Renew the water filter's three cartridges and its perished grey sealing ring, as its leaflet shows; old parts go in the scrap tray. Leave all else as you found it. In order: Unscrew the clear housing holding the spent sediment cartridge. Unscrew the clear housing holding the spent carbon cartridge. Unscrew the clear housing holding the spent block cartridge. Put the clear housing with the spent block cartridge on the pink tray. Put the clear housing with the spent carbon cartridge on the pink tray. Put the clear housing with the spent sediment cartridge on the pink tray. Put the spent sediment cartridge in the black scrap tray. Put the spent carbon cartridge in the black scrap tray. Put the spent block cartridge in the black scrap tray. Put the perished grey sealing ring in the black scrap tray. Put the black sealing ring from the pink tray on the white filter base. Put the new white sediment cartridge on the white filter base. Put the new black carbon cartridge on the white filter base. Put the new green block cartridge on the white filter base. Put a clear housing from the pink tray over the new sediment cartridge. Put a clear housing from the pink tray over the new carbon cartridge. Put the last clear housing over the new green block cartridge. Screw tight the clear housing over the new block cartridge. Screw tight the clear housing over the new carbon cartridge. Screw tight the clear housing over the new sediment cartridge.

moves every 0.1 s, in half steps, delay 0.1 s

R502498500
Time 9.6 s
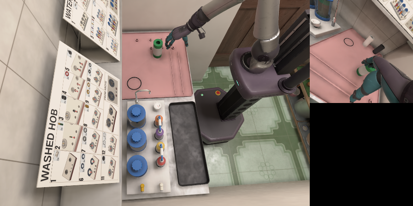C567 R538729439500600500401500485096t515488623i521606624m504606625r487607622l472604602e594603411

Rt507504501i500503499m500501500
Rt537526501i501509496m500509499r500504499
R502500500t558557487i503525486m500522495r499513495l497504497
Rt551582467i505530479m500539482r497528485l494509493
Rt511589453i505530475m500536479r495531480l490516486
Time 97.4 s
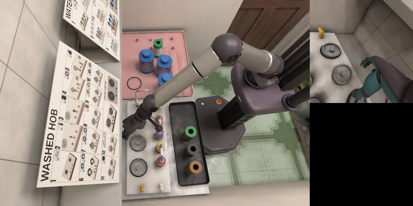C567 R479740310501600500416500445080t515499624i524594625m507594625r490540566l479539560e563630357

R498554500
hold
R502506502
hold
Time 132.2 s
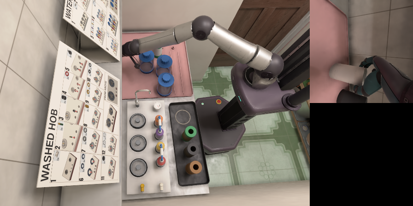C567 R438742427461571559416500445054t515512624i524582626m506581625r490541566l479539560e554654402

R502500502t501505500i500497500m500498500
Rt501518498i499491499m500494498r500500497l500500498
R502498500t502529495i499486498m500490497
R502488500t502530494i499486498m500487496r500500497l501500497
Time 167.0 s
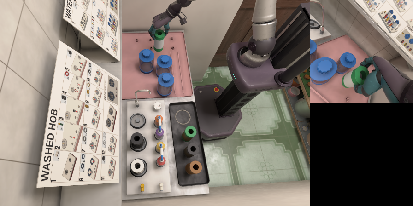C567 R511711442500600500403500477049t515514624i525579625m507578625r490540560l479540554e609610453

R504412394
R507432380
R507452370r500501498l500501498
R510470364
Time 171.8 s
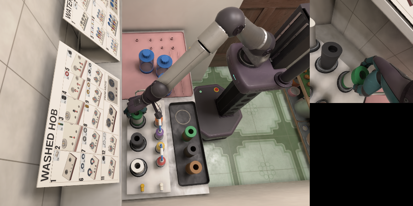C567 R482731332500600500403500478049t517514624i524579625m506578625r490543556l478541551e567625380

R502512502
R502512502
R502508502
hold
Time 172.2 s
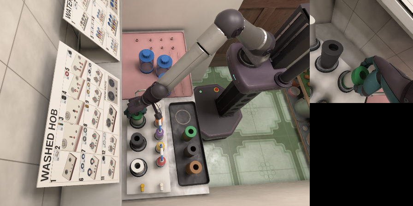C567 R482733332500600500403500478049t515514624i524579625m506578625r490543556l478541551e567626379

hold
R502502504t501523496i499488499m500489498
R502496504t500508499i500496499m500496499
R502474504t500499500i500501500m500501500
R504446506t500497500i500503500m500503500
R508408510t500495500i499505500m500505500
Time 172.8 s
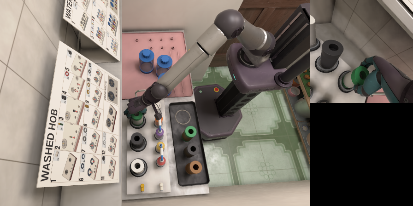C567 R482732332500600500403500478052t515513624i524579625m506579626r490543556l478541551e567626380

R517388521500502500500t500488500i499514500m500513500r500498503l500500503
R532390545500504502500t500490500i500510500m500510500r500497504l500499503
R543404574500506502500t500495500i500505500r500499505l501498506
R544422600r500500503l500499504
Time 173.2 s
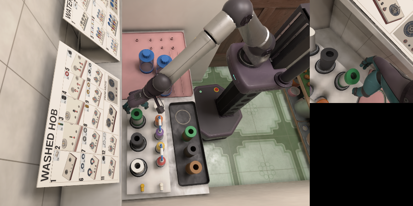C567 R484716335499600500402499479073t515503625i523591626m506590626r490541558l478541553e573617386

R535438616500504500500i500499500r500500502l500500503e553446582
R521460627r500500502l500500502e538464588
R510480635500500498500r500500502e526476587
R504502636r500500502
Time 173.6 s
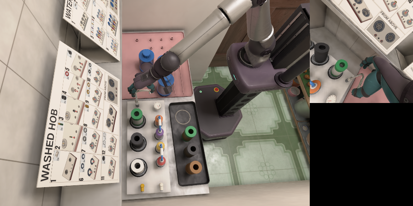C567 R490705353498600500402498481074t515502625i523591625m506591626r490541562l478540557e583606399

R504518634500498498500r500500502l501500501
R507532632r500500502
R507540632500498500500
R507544632500498500500l500499501
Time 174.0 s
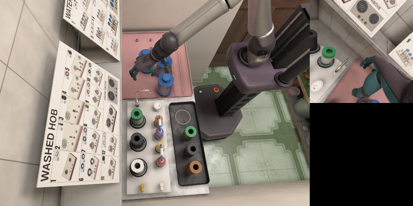C567 R491707379500600500402500480074t515502625i523591625m506591626r490541565l479540559e585605415

R507544632r500499501
R505542632500498500500
R507542632
R505540630500498500500
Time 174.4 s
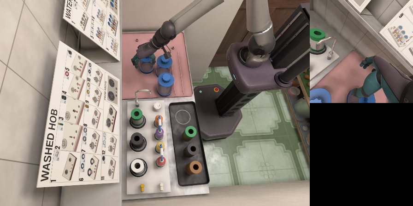C567 R492715401500600500402500479074t515502625i523591625m506591626r490540566l478539560e585610431

R505538624500498500500
R506534608
R506528586500498500500
R504516552
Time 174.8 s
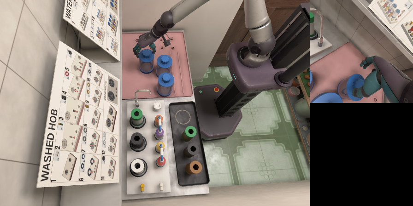C567 R492721420500600500402500478074t515502625i523591625m506591626r490540566l478539560e587615444

hold
R502500506
hold
hold
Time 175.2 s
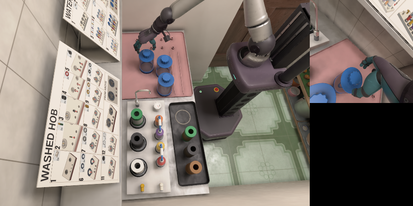C567 R492723427500600500403500477074t515502625i523591625m506591626r490540566l478539560e588618450

hold
hold
R502498498
R502498496
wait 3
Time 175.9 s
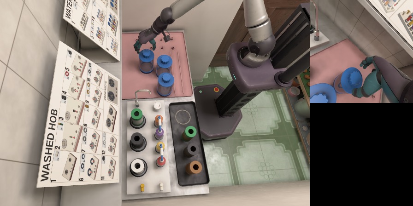C567 R492723426500600500403500478074t515502625i523591625m506591626r490540566l478539560e588618450

R504512498t500504500i500495500m500495500
R504524498
R506532498t500504500i500495500m500495500
R506532498t500504500i500495500m500495500
R504526498498500500500t500504500i500495500m500495500
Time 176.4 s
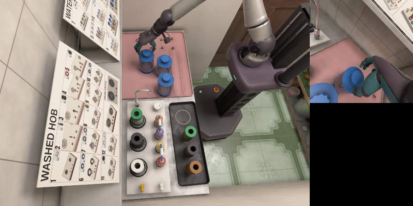C567 R493727426500600500403500477065t515506625i523586625m506586626r490540566l478539560e585619449

R504518498t500504500i500495500m500495500
R502510500t500504500i500495500m500495500
Rt500504500i500495500m500495500
Rt500504500i500495500m500494500
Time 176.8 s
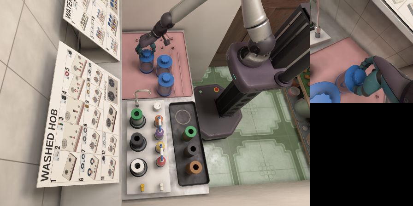C567 R493731426500600499403500477054t515511625i523579625m506580626r490540566l478539560e584621450

R502500498t500504500i500495500m500494500
Rt500504500i500495500m500494500
Rt500504500i500501500m500499500
R504500500t499500500i500502500
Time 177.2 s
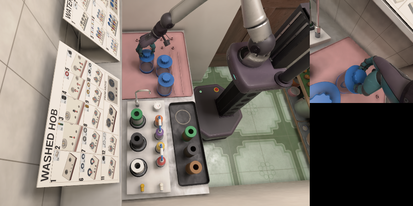C567 R493731426500600499403500477044t515515625i523574626m506574626r490540566l478539560e584621450

R504494500t500510499i500494499m500494498r500500499l501501499
R502470500t501520496i499487498m500488496r500500497l501500497
R500438496t502529493i499484497m500484495e530482503
R489406482r500500497l501500497e534472493
R480386461500498500500t502530492i498485496m499485495r500500497l501501497
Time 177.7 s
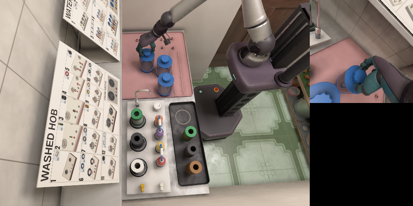C567 R493727425500600499403500477040t515517624i524573625m506573625r490540564l479539557e586619450

R472384439500496500500
R473390421500496500500i498485497r500500497l500500498
R484396409500496500500t503529492r500501497l500500498
R496398404500494500500
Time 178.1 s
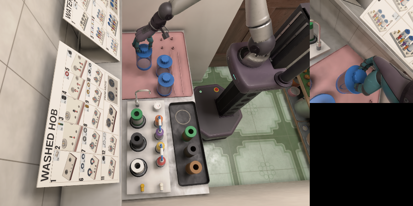C567 R488707415500600499403500476040t515518624i524573625m506572625r490540560l479540554e590612443

R510400402
R520402401500494500500i498485496r500501498l500501498
R526404401
R528406401500496500500e526470455
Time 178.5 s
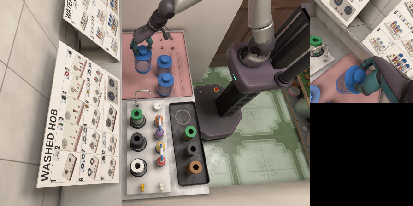C567 R490690398500600500404500473040t515518624i524573626m505572625r490541557l479540552e595605433

R524406399500494500500t502529492r500501499l500501499
R522408399
R518414393500494500500
R517424387r499501499
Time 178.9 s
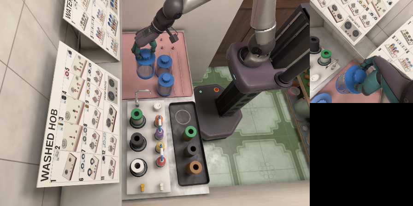C567 R494674381500600500405500470040t515518624i524573625m505572625r490542556l478541551e598601426

R513438378500496500500
R509452374500496500500
R507472370500496500500
R503494370500496500500
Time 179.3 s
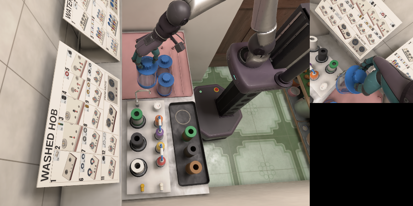C567 R495664360500600500405500468040t515518624i524573625m505572625r490543556l478541551e594601417

R499530380500494500500e440526453
R492560396498494500500
R487588427498494502500
R484596457498494502500
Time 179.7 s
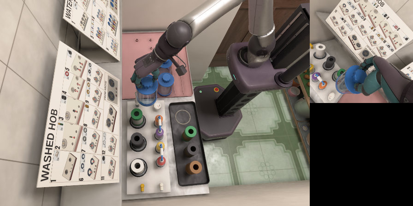C567 R495668341501600500406501465040t515518624i524573625m505572625r490543556l478541551e587604411

R489572482
R496536496500496500500
R500508502
hold
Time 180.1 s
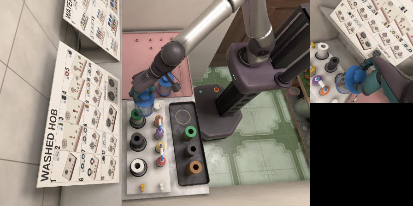C567 R492682335500600500407500462040t515518624i524573625m505572625r490543556l478541551e580608407

hold
Rt501529492
hold
R502496504
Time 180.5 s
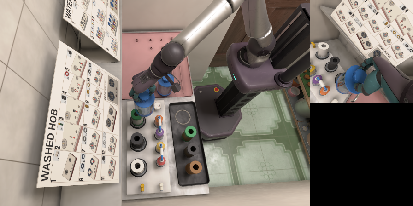C567 R492682336501600500408500462040t515518624i524573625m505572625r490543556l478541551e580608407

R502494506
hold
hold
hold
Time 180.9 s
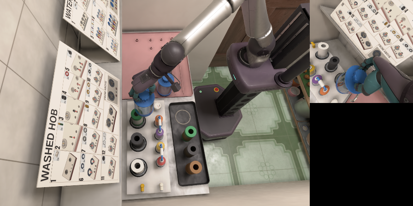C567 R492682336500600500408500462040t515518624i524573625m505572625r490543556l478541551e580608407

B500501500
B501509500
B502523500
B502539500
B503549500
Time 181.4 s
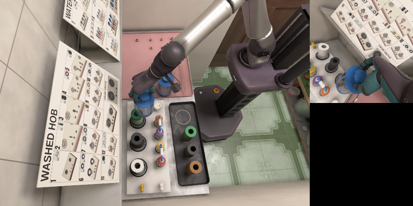C567 R492682333501600499407500462040t514518624i524573625m505572625r490543556l478541551e580608403

B504552500
B503548500
B502539500
B501524500
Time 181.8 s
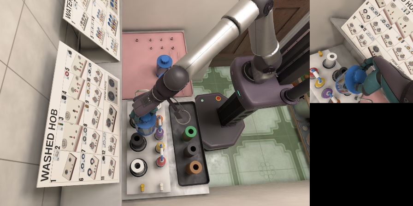C567 R494682310501600500408500462040t514518624i524573625m505572625r490543556l478541551e582608382

hold
hold
hold
hold
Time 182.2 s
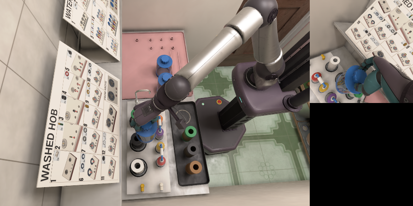C567 R495682306500600500407500462040t514518624i524573625m505572625r490543556l478541551e583608377

Ri498485496m501485496
hold
hold
hold
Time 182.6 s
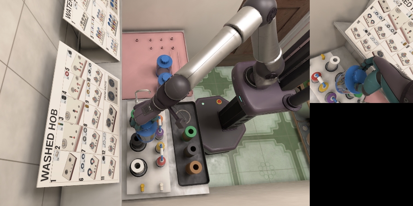C567 R495682305501600500408500462040t514518624i524573625m506573626r490543556l478541551e583608376

R501492480500500502500
R500486454500502504500
R497478420502504508500
R496474396502504512500
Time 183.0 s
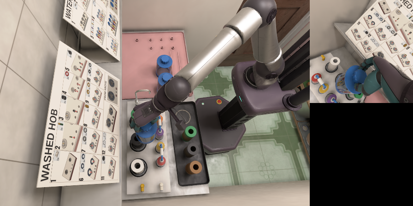C567 R494681302500600500407500462040t514518624i524573625m506573626r490543556l478541551e582609374

R495478380501502514500
R495488378501496514500
R493512390499486514500
R490540408499476514500e464544452
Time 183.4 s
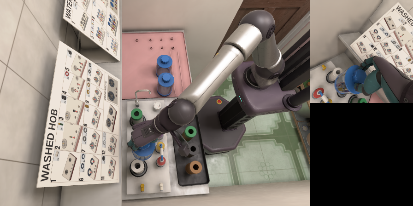C567 R493678280492600501408493462040t514518624i524572625m507573626r490543556l478541551e578614358

R492570442500466512500e457544482
R497590470502460508500
R500600494504458504500
R502602502504456500500
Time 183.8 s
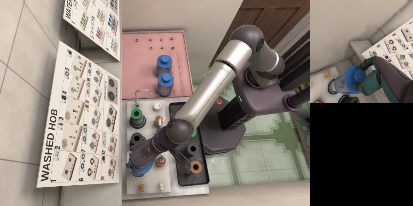C567 R491688270486599500415488448040t514518624i524572625m507573626r490543556l478541551e573619356

R496598504504456496500
R490592502504460492500
R482576501502466488500
R478556501501472484500
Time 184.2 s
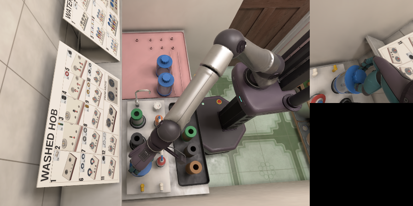C567 R490708269489599500433493426040t514518624i524572625m507573626r490543556l478541551e560633361

R476536501501480484500
R478524503501486484500t503529492
hold
R496504502
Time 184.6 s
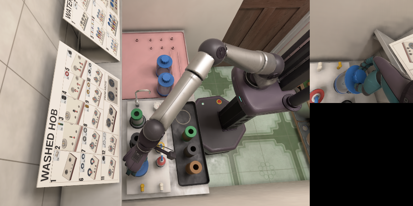C567 R486715269498600500442499419040t514518624i524572625m507573626r490543556l478541551e554645362

hold
hold
hold
R500500500
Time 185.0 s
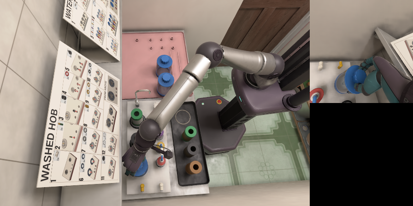C567 R486715269499600500443500418040t515518624i524572625m507573626r490543556l478541551e554646362

R498502500
R498506500
R500510500
R502510502
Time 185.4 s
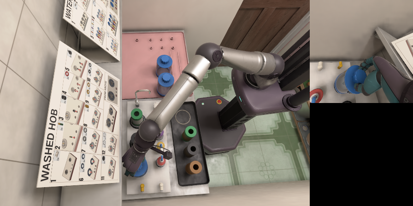C567 R485717269500600500443500418040t515518624i524572625m507573626r490543556l478541551e553647361

R502510502500506500500
R502506502500534500500e515476481
R502502502500566500500
R502502500500594500500
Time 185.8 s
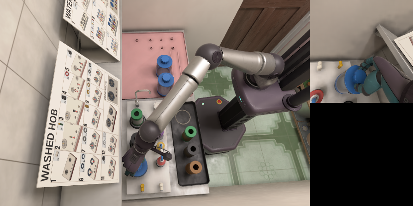C567 R485718269500600500438500421040t515517624i524572625m507572626r490543556l478541551e554646360

R502500502500608500500
R502500502500616500500t505530492
R502500502500620500500e551506380
R502500502502622500500
